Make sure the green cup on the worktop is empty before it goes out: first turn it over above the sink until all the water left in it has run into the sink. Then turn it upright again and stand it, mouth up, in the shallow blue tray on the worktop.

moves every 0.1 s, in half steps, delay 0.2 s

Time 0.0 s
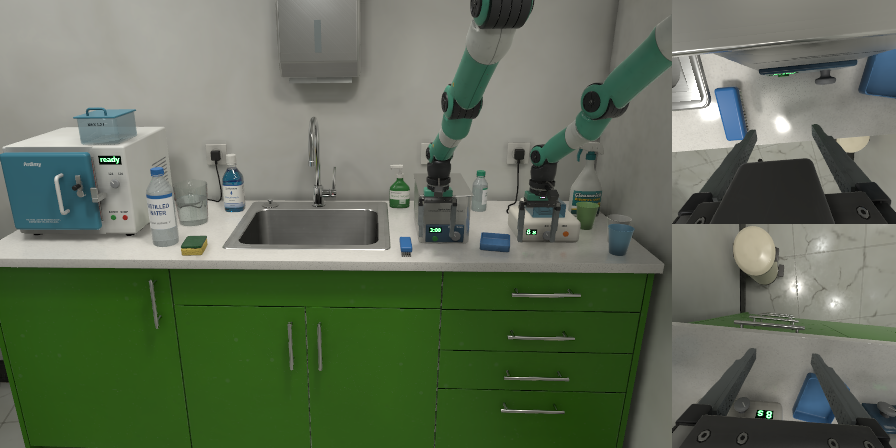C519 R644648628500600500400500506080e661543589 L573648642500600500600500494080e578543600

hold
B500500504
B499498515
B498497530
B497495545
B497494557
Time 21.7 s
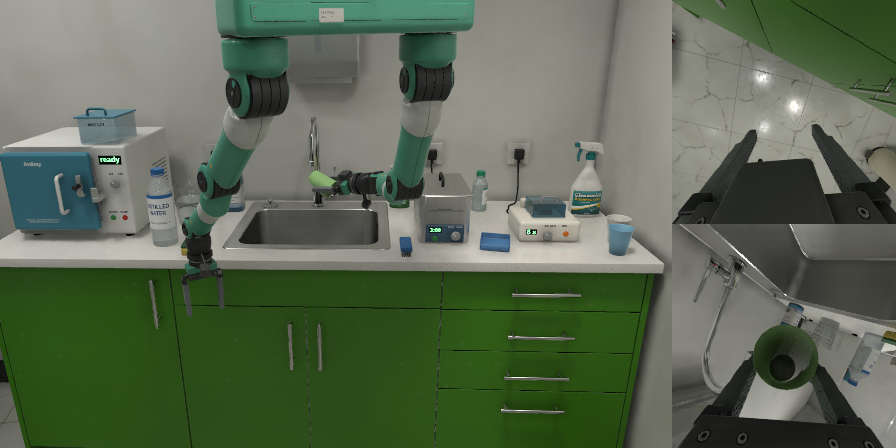C519 R485620701426511566438527426062e545597603 L405687603500600500589500546080e431582569

R520412485528506557500
R515442492519504537500
hold
hold
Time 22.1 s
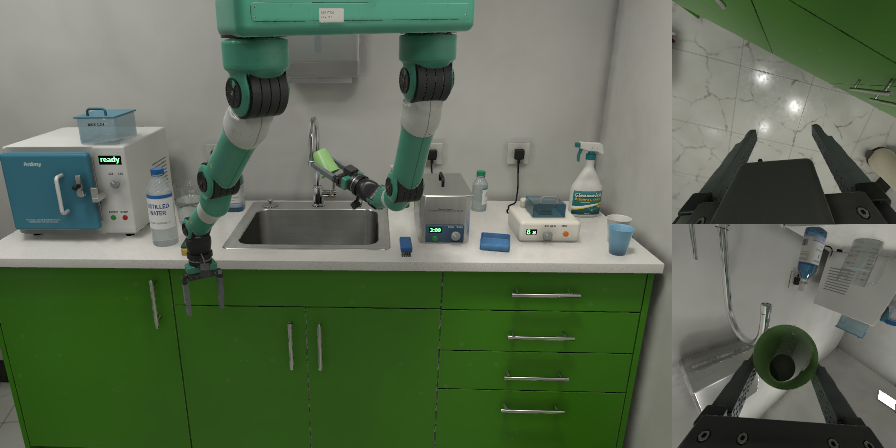C519 R488601697433468567427508432062e544597602 L405687603500600500589500546080e431582569

hold
hold
R507504495506508484500
R515510489513516466500
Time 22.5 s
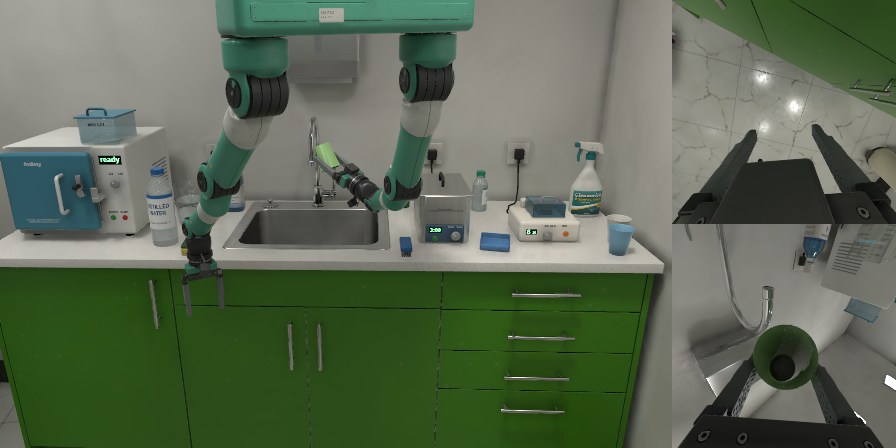C519 R489597697437460566426505432062e543596603 L405687603500600500589500546080e431582569

R525518479522524443500
R532522474528528427500
R537524471534530413500
R541526469536528405500
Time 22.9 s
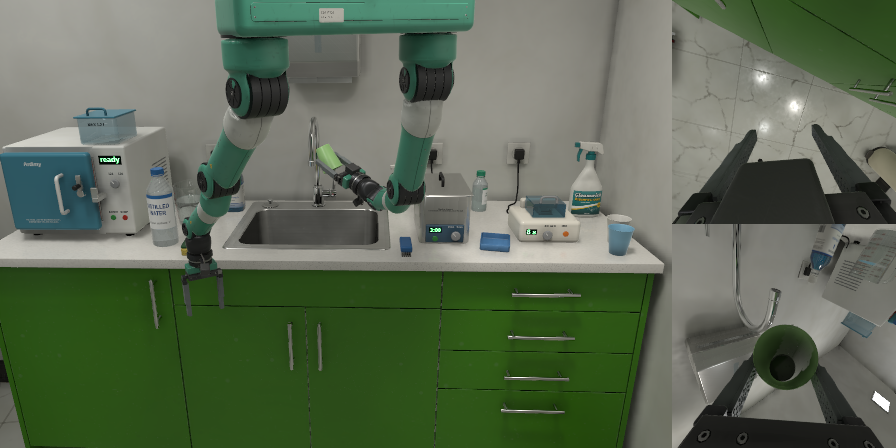C519 R491599695435467569424522439062e545599598 L405687603500600500589500546080e431582569

R545526468537522400500
R550528466536516397500
R553530461536510397500
R557534457535506396500
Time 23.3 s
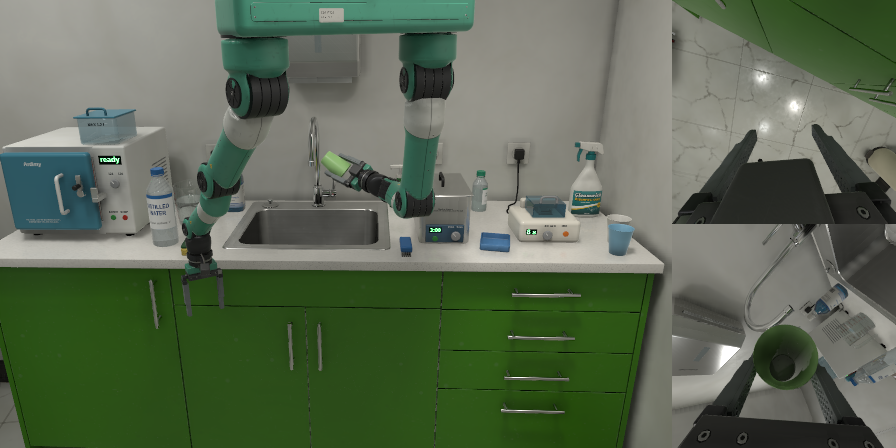C519 R498603690434488574442571460062e549602584 L405687603500600500589500546080e431582569

R562538450532500396500
R571542447531496395500
R579546441526490394500
R586548434523484394500
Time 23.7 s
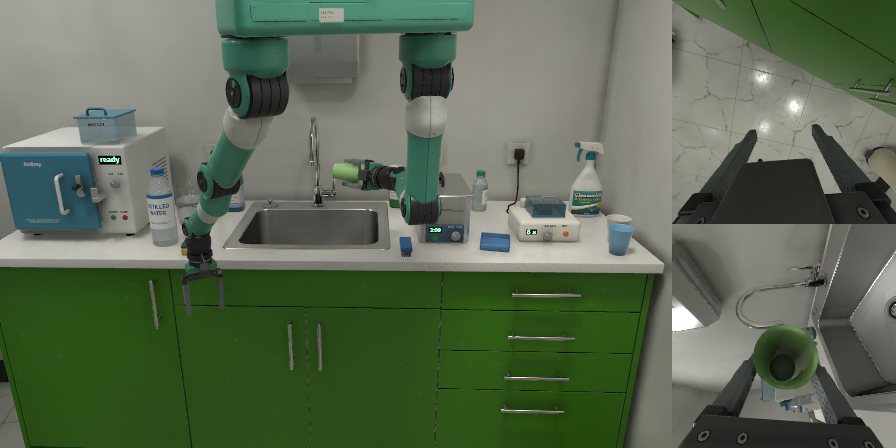C519 R508609682438512577495598481062e551603574 L405687603500600500589500546080e431582569

R593552427521478395500
R601554420516472396500
R608556415511468400500
R613556412507464404500
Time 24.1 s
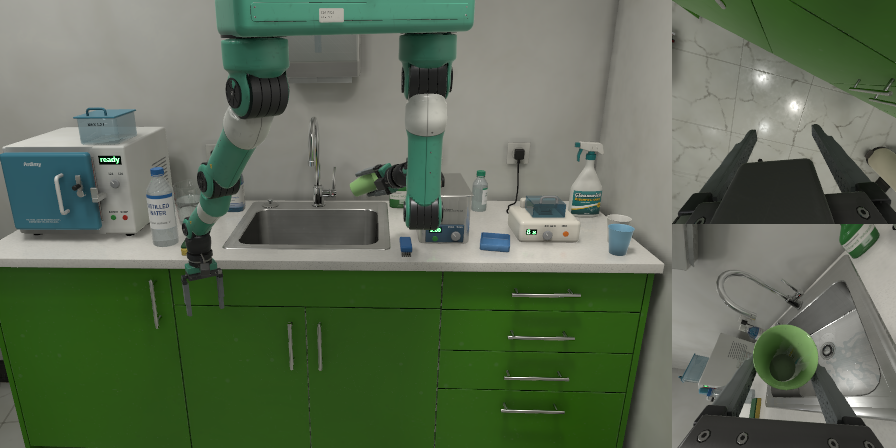C519 R522617671447537576556583499062e551603564 L405687603500600500589500546080e431582569

R617554413504462412500
R622552417499460421500
R627548424497462432500
R630544432495464444500
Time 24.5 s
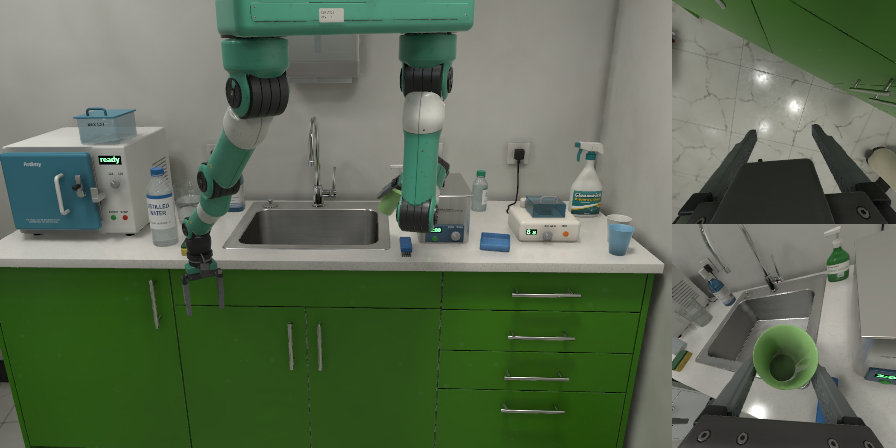C519 R542626656461559570591538518062e546602558 L405687603500600500589500546080e431582569

R636538444495472459500
R640532458496482473500
R637526471
R627520479
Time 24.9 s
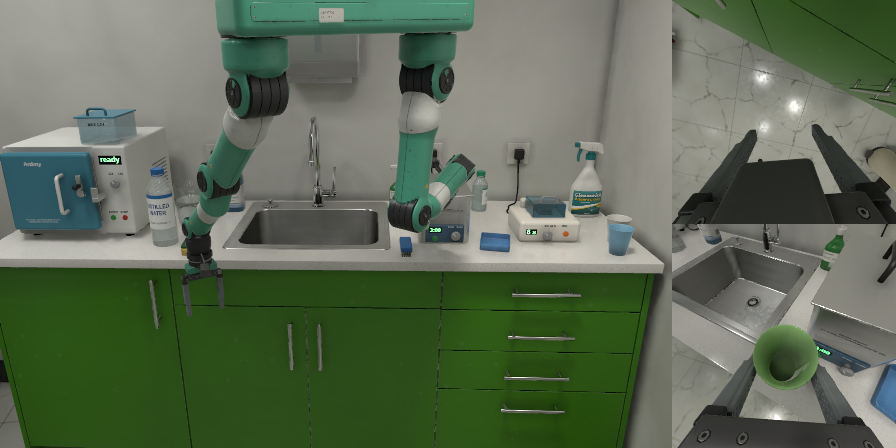C519 R564633644471572562593505537062e543603564 L405687603500600500589500546080e431582569

R604514485498500496500
R579510490
R545506496498500499500
hold
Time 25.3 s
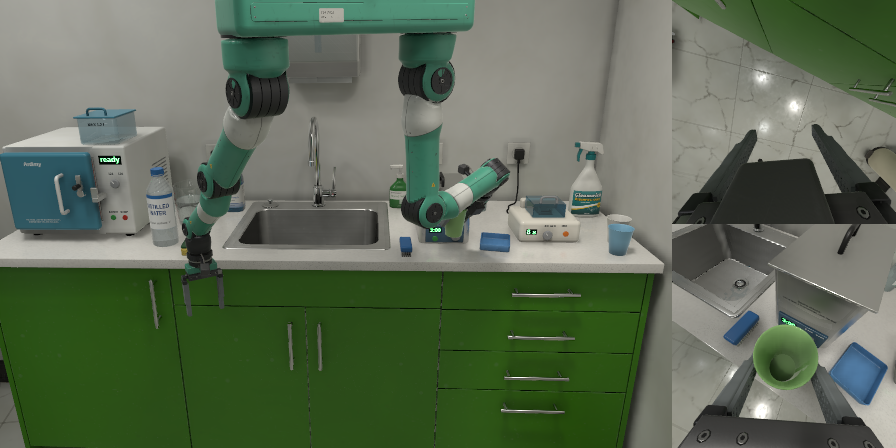C519 R587637640473575561591500541062e553603573 L405687603500600500589500546080e431582569

R506500500
hold
hold
R525494521
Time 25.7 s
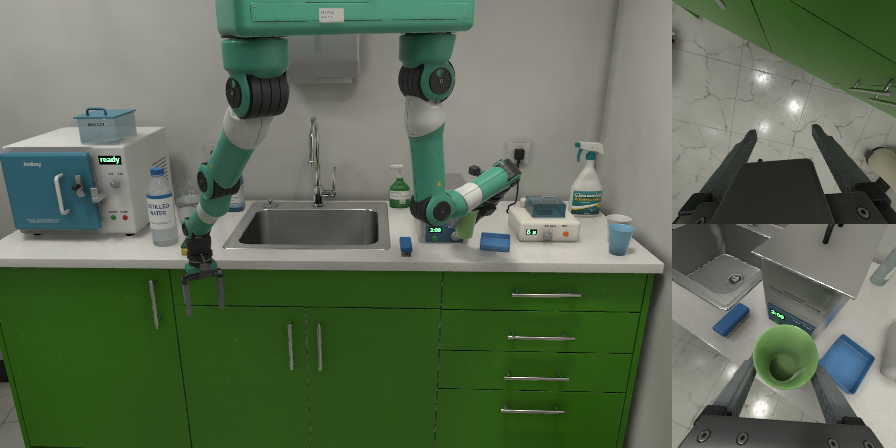C519 R592638639473575560591500541062e558603575 L405687603500600500589500546080e431582569

R550490540500502500500
R581484560500504500500
R594484571501506498500
R603490576501506498500
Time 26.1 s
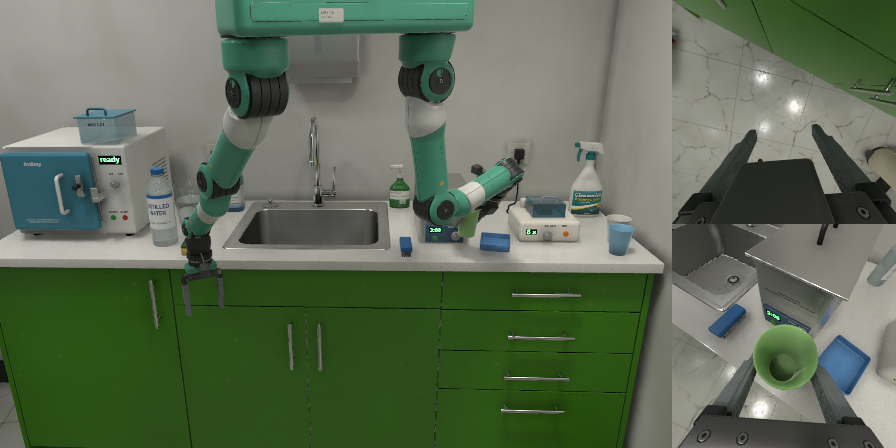C519 R596637642473575560591500540062e562603577 L405687603500600500589500546080e431582569

R603502576501506498500
R590528567501506498500
R571554552
R544570532
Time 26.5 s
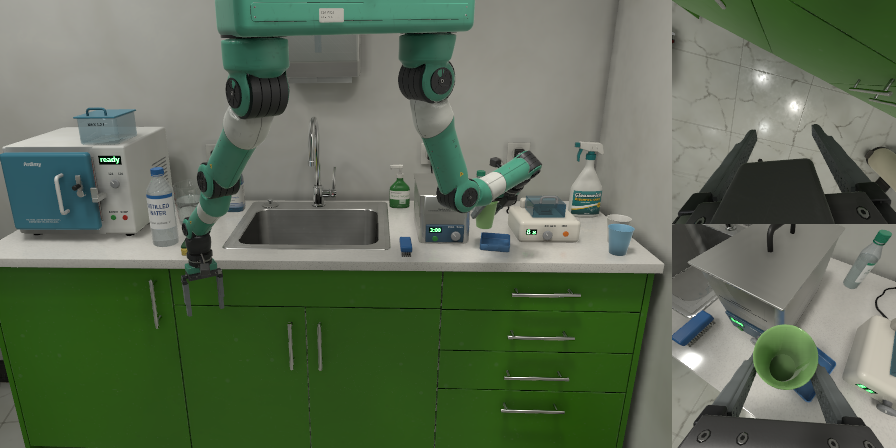C519 R613636654474575561592500538062e578597587 L405687603500600500589500546080e431582569

R522570514
R507560504
R500548500500502500500
R500536500
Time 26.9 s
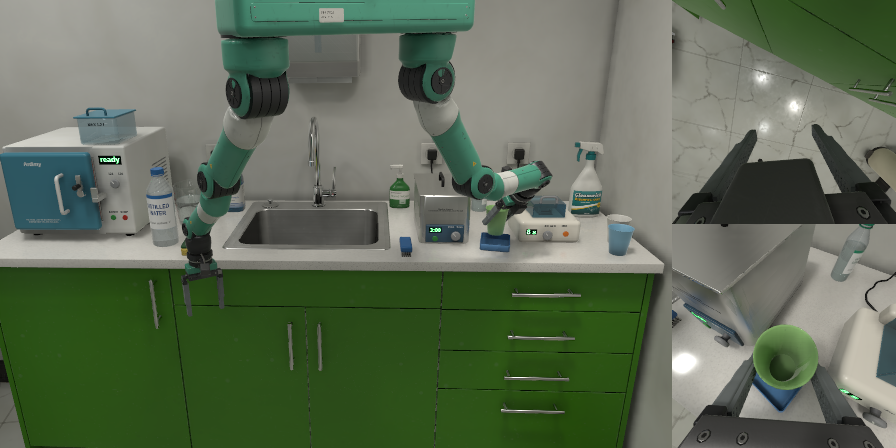C519 R622646662476575562593500537062e587592593 L405687603500600500589500546080e431582569

R500526500
hold
hold
hold
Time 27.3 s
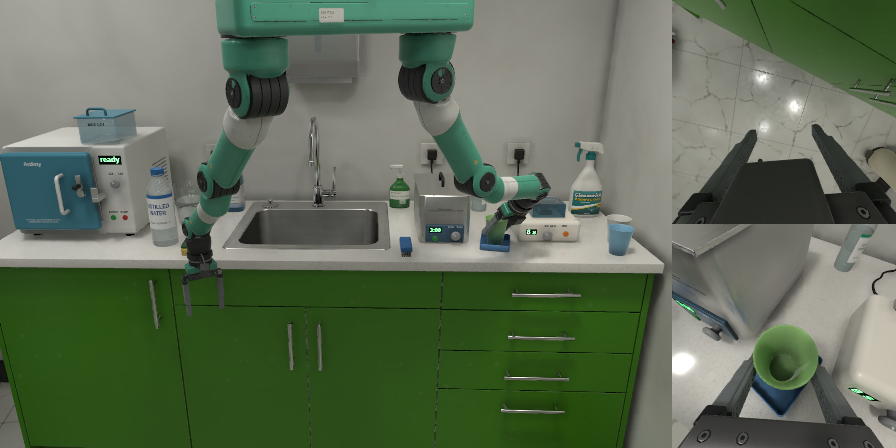C519 R622653662476574562593500536062e588591593 L405687603500600500589500546080e431582569

hold
R498502499500500500518
hold
hold
